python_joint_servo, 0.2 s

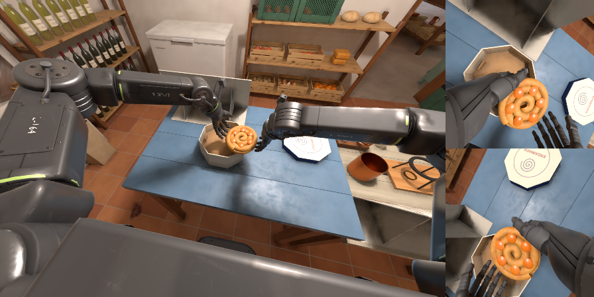R joints 95 36 -106 115 -115 57 10, 518 -20 181, 40 78 -49, 13 -58 -81, 22, tips 57 73 72, 26 105 94, 4 111 100, -17 105 96, -37 90 82. L joints 99 38 -111 100 -81 45 -51, 534 38 182, -6 -87 -49, -40 -43 81, 22, tips 58 -74 72, 26 -106 94, 4 -111 101, -17 -105 96, -38 -89 82. Torso joints 757. Base. Camera 127 14 598, 58 11 -81, 18 -98 0
right.servo_j([1.662, 0.628, -1.854, 2.001, -2.009, 0.995, 0.171])
right.gripper.move(0.022)
right.move_thumb(0.057, 0.073, 0.072)
right.move_index(0.026, 0.105, 0.094)
right.move_middle(0.004, 0.111, 0.100)
right.move_ring(-0.017, 0.105, 0.096)
right.move_little(-0.037, 0.090, 0.082)
left.servo_j([1.724, 0.669, -1.942, 1.746, -1.421, 0.789, -0.893])
left.gripper.move(0.022)
left.move_thumb(0.058, -0.074, 0.072)
left.move_index(0.026, -0.106, 0.094)
left.move_middle(0.004, -0.111, 0.101)
left.move_ring(-0.017, -0.105, 0.096)
left.move_little(-0.038, -0.089, 0.082)
torso.move(0.757)
base.move(0.000, 0.000, 0.000)

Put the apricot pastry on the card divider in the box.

right.servo_j([1.651, 0.492, -1.831, 1.977, -2.099, 1.114, 0.486])
right.gripper.move(0.020)
right.move_index(0.027, 0.106, 0.094)
right.move_middle(0.005, 0.106, 0.103)
right.move_ring(-0.017, 0.099, 0.099)
left.servo_j([1.650, 0.686, -1.847, 1.590, -1.223, 0.902, -1.337])
left.gripper.move(0.019)
left.move_index(0.026, -0.105, 0.095)
left.move_middle(0.004, -0.105, 0.103)
left.move_ring(-0.017, -0.100, 0.099)
torso.move(0.756)
base.move(0.000, 0.000, -0.001)
